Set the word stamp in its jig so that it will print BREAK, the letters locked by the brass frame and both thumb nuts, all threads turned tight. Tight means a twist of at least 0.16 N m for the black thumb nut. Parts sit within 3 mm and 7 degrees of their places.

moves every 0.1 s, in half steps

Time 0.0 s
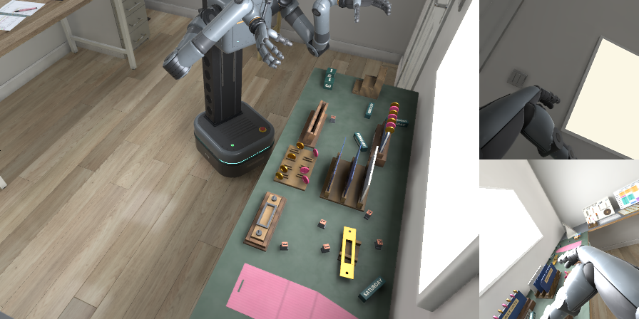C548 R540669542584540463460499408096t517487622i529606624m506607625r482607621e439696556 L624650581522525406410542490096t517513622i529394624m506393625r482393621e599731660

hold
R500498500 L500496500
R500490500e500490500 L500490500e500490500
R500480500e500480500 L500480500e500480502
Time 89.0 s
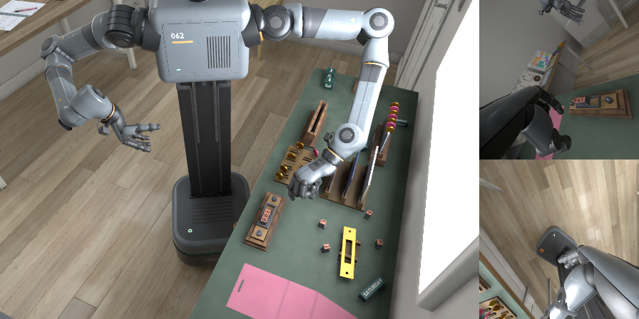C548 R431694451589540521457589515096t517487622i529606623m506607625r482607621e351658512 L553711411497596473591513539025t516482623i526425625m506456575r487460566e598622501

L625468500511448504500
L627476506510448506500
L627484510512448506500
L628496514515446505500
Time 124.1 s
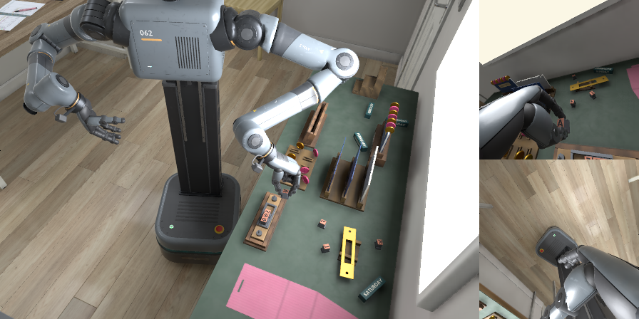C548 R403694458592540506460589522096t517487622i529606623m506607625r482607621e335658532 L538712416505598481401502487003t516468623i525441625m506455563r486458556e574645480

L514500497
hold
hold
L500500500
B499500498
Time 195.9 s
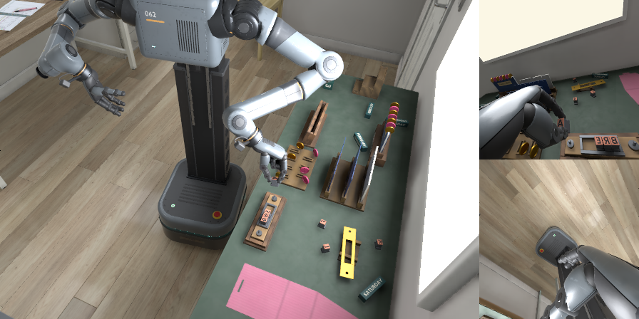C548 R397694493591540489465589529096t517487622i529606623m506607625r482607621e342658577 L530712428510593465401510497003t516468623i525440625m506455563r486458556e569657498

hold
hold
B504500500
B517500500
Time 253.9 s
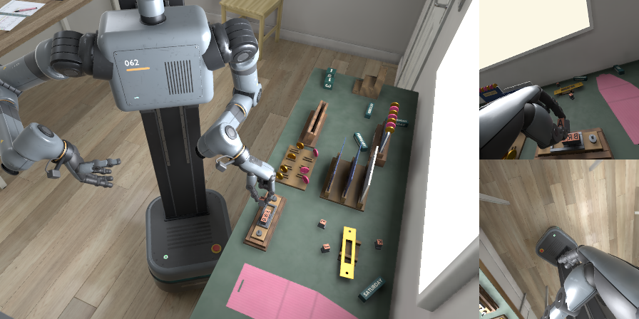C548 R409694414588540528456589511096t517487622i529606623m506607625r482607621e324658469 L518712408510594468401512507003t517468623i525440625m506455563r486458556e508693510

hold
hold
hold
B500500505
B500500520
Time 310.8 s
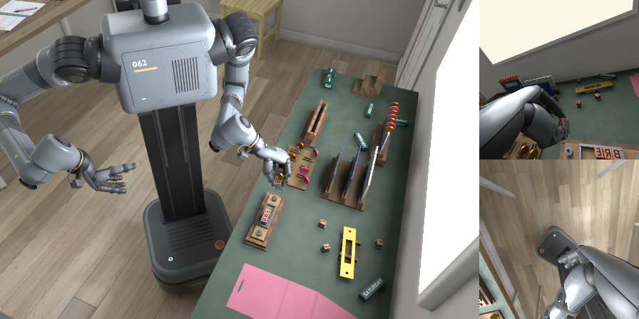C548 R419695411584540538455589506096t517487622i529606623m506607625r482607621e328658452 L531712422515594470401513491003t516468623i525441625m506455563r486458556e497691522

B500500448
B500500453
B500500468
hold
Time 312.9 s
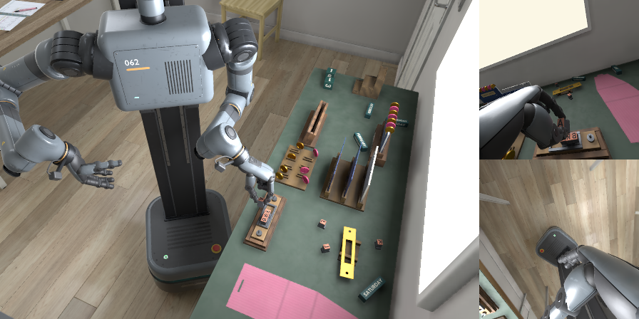C548 R410695414588540528456589511096t517487622i529606623m506607625r482607621e325658468 L518712407509594468401512508003t516468623i525441625m506455563r486458556e501693511

B500500512
B500500529
R502500500 L502500502 B500500546
B500500552
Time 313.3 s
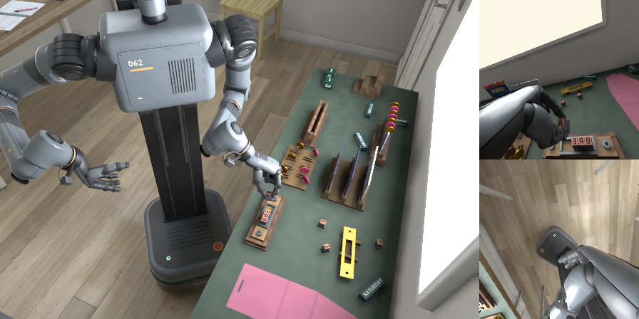C548 R417695411584540536455589507096t517487622i529606623m506607625r482607621e326658459 L525712415512594469401512498003t516468623i525441625m506455563r486458556e499693515

L502500502 B500500547
B500500532
hold
L496500499
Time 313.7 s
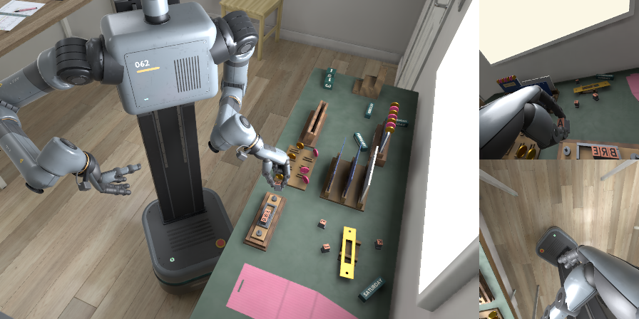C548 R423695410581540543455589503096t517487622i529606623m506607625r482607621e330658447 L531712423514594470401512490003t516468623i525441625m506455563r486458556e495693522

hold
hold
L502500500
hold
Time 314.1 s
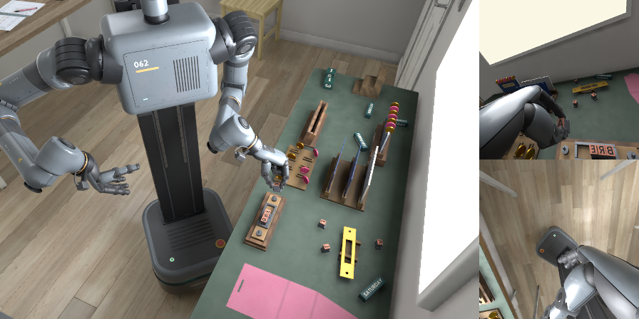C548 R423695410581540542455589504096t517487622i529606623m506607625r482607621e329658448 L530712422514594470401512491003t516468623i525441625m506455563r486458556e496693521

hold
L500500502
L507498511500496500500
L513496520502494500500
L516498523502492500500
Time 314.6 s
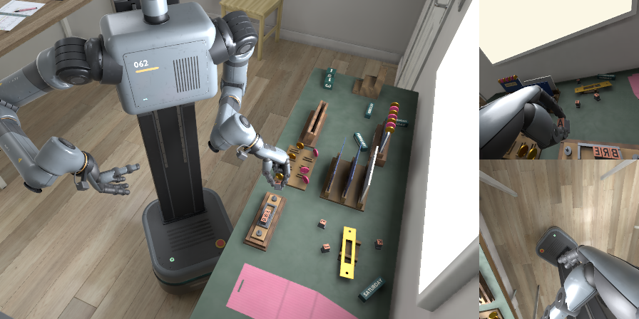C548 R423695410581540542455589504096t517487622i529606623m506607625r482607621e329658448 L532711424515594471401512489003t516468623i525441625m506455563r486458556e495692522

L516502523500492500500
L509502514
L503502505500498498500
L500500500
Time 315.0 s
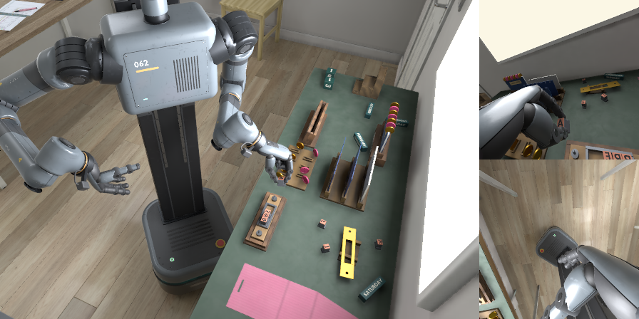C548 R423695410581540542455589504096t517487622i529606623m506607625r482607621e329658448 L534712428517594471402513485003t516468623i525441625m506455563r486458556e494691524

hold
hold
hold
B500500494
B500500480
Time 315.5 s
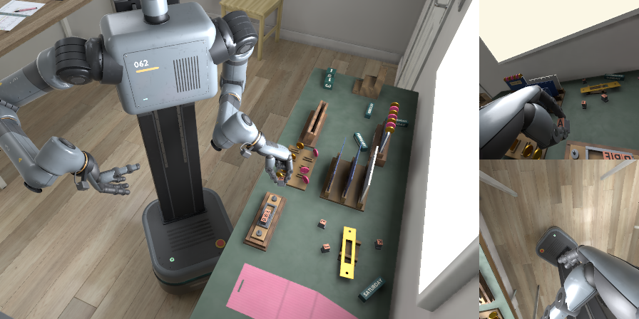C548 R423695410582540542455589504096t517487622i529606623m506607625r482607621e329658448 L534712427517594471402513485003t516468623i525441625m506455563r486458556e495691524

B500500462
R498500500 L498500498 B500500449
R496500501 B500500448
B500500459
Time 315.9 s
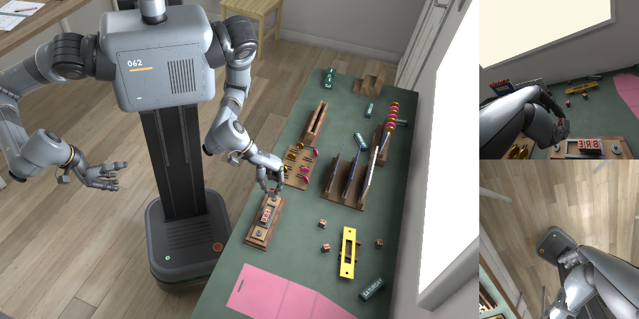C548 R412695413586540531456589510096t517487622i529606623m506607625r482607621e325658464 L525712415513594469401513499003t516468623i525441625m506455563r486458556e499691516

B500500479
R504500499
L504500501
hold
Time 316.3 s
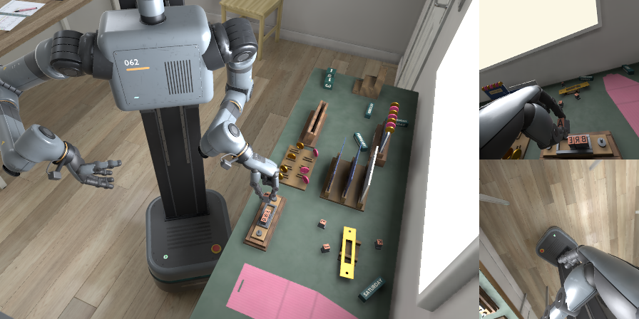C548 R410695414588540527456589512096t517487622i529606623m506607625r482607621e325658468 L522712412512594469401513502003t516468623i525441625m506455563r486458556e500691514

hold
hold
hold
hold
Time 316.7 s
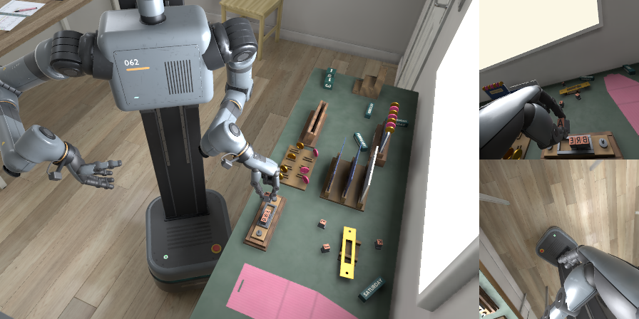C548 R410695414588540528456589511096t517487622i529606623m506607625r482607621e325658468 L522712412512594469401513502003t516468623i525441625m506455563r486458556e500691514

L492498492500504502500
L484496483500506502500
L481498478500508500500e515510478
L481504480500508500500e520508481
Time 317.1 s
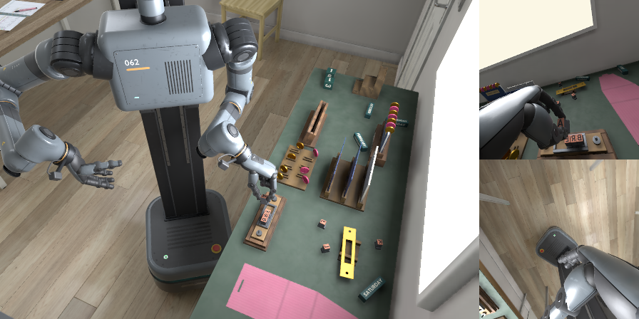C548 R410695414588540528456589511096t517487622i529606623m506607625r482607621e325658468 L519711409510594468401512506003t516468623i525441625m506455563r486458556e502693512

L489504488e510504490
hold
hold
hold
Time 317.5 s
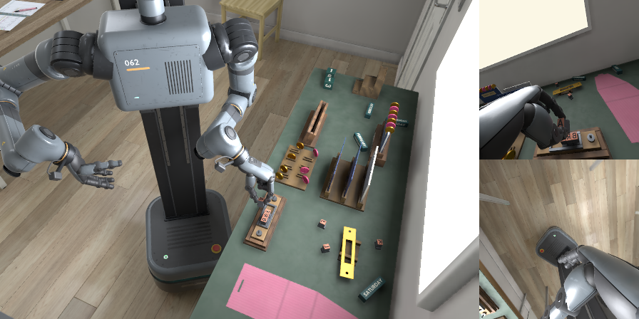C548 R410695414588540528456589511096t517487622i529606623m506607625r482607621e325658468 L518712408509594468401512508003t516468623i525441625m506455563r486458556e503693510

B500500502
B500500512
B500500529
R502500500 B500500546
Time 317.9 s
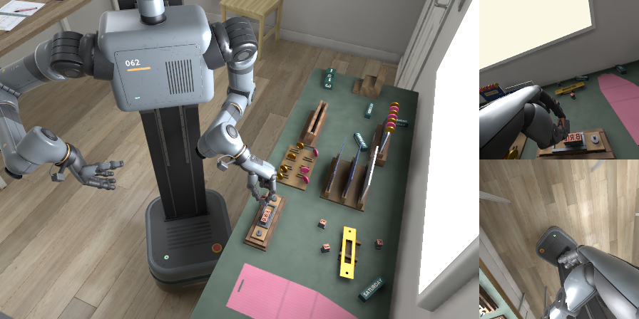C548 R412695413587540531456589510096t517487622i529606623m506607625r482607621e325658464 L520712410510594468401512504003t516468623i525441625m506455563r486458556e502693512

L502500502 B500500552
B500500547
B500500531
B500500512
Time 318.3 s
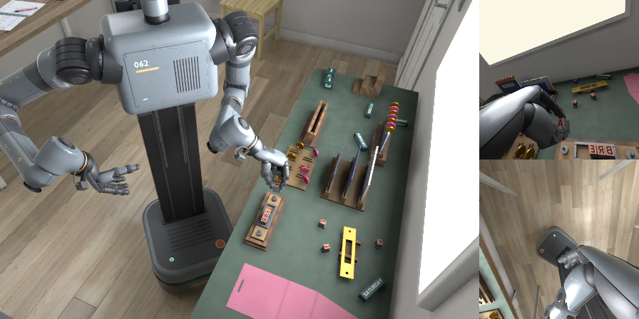C548 R423695410581540542455589504096t517487622i529606623m506607625r482607621e329658448 L531712422514594470401512491003t516468623i525441625m506455563r486458556e498693521

L498498498
hold
L500500498
hold
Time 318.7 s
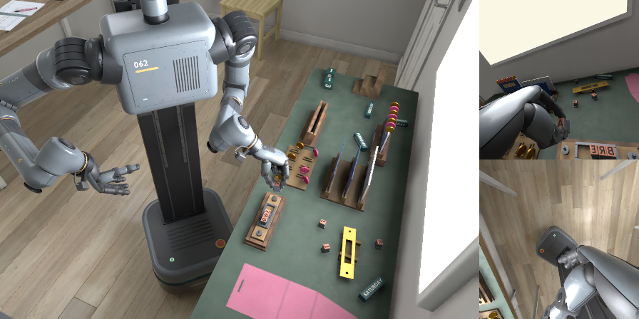C548 R423695410581540542455589504096t517487622i529606623m506607625r482607621e329658448 L530712422515594470401512491003t516468623i525441625m506455563r486458556e498693521

hold
hold
L500500502
L507498511500496500500
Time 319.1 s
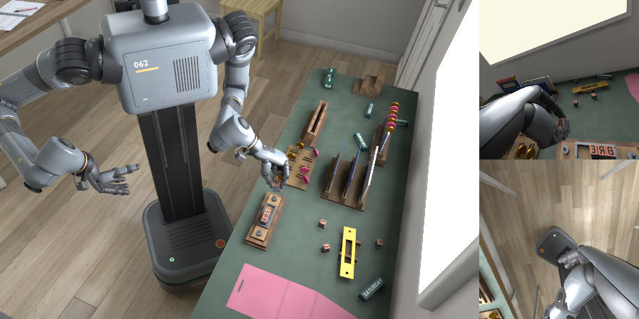C548 R423695410581540542455589504096t517487622i529606623m506607625r482607621e329658448 L530712422515594470401512490003t516468623i525441625m506455563r486458556e498693521

L513496520500494502500
L516498523500492500500
L516504523500492498500
L509504514
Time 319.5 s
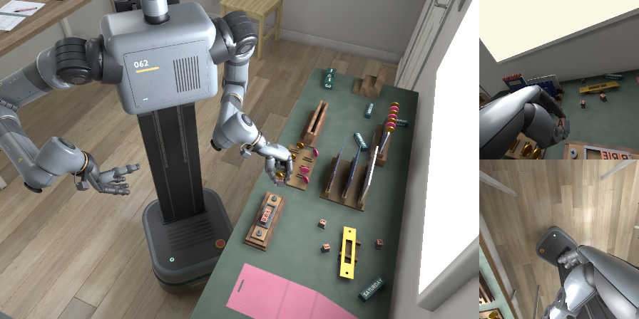C548 R423695410581540542455589504096t517487622i529606623m506607625r482607621e329658448 L534712427516594471402512485003t516468623i525441625m506455563r486458556e497692524

L503500505
hold
hold
B500500498
B500500488
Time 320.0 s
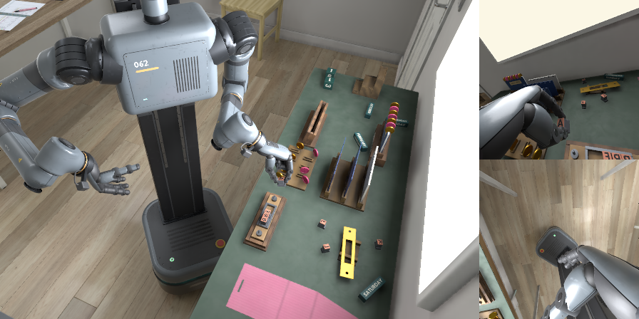C548 R423695410582540542455589504096t517487622i529606623m506607625r482607621e329658448 L534712427516594471402512485003t516468623i525441625m506455563r486458556e497691524

B500500471
R498500500 L498500498 B500500454
B500500447
B500500453
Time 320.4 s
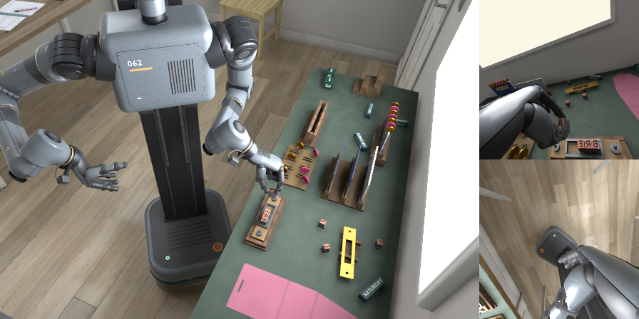C548 R412695413587540531456589510096t517487622i529606623m506607625r482607621e326658462 L524712415512594469401512499003t516468623i525441625m506455563r486458556e501691517

B500500468
hold
R504500499 L504500501
hold
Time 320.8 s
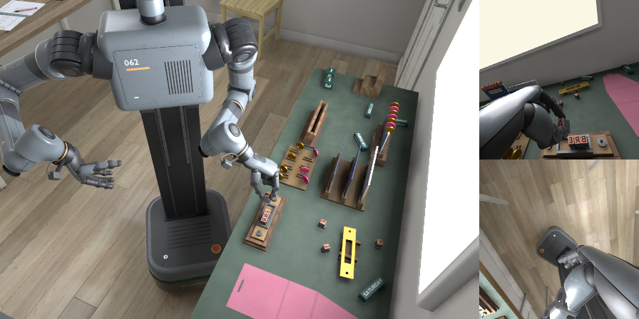C548 R410695414588540527456589512096t517487622i529606623m506607625r482607621e325658469 L522712412511594468401512502003t516468623i525441625m506455563r486458556e503691514

hold
hold
hold
hold
L500500498
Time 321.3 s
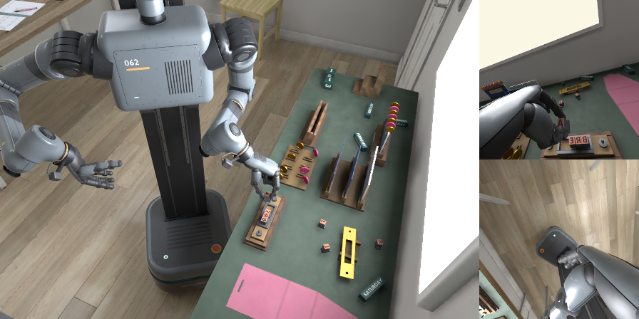C548 R410695414588540528456589511096t517487622i529606623m506607625r482607621e325658468 L522712412511594468401512502003t516468623i525441625m506455563r486458556e502691514

L492498492500504500500
L484496483502506502500
L481500480502508502500
L481504480498508500500
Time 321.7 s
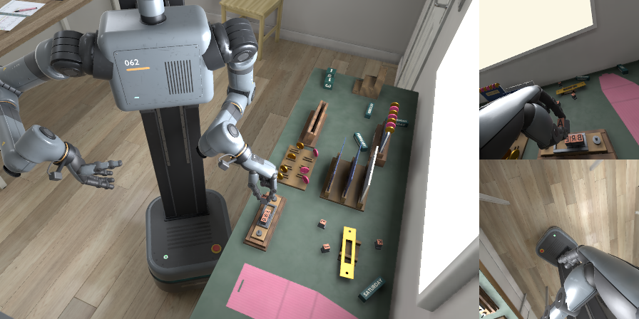C548 R410695414588540527456589511096t517487622i529606623m506607625r482607621e325658468 L519711409509595469401512506003t516468623i525441625m506455563r486458556e502693511

L489504488t505485496i499517493
L497500497
hold
hold
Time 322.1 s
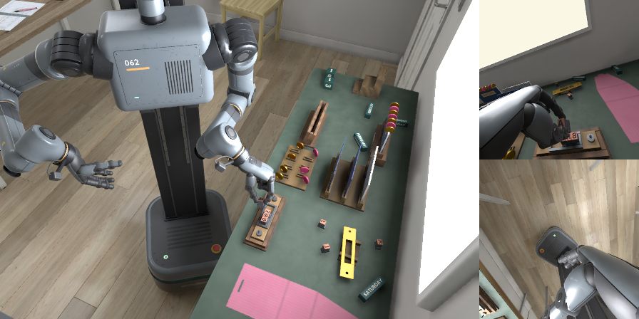C548 R410695414588540527456589511096t517487622i529606623m506607625r482607621e325658468 L518712408509594468401512508004t518468624i525441625m506455563r486458556e502693510

B500500502
B500500512
L500500500 B500500529
R502500500 B500500546
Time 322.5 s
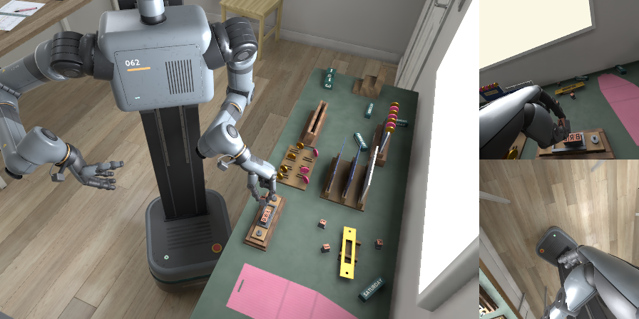C548 R412695413587540531456589510096t517487622i529606623m506607625r482607621e325658464 L520712410510594468401512504004t518468624i525441625m506455563r486458556e501693513

L502500502 B500500552
B500500547
Lt502484495 B500500532
hold
